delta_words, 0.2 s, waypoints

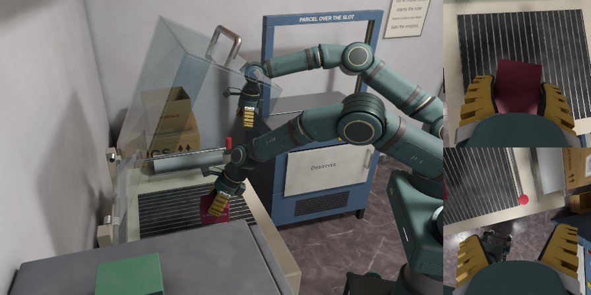R 75 525 1118, -19 98 -5, -15 2 99, 87. L -34 657 803, -50 87 0, 0 0 100, 65. Camera 1642, -1 49 87, 100 1 0

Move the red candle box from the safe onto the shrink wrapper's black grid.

R left 40 down 30 away 20 ccw 5 tipleft 3 close 30 L left 40 down 20 away 30 ccw 3 close 5
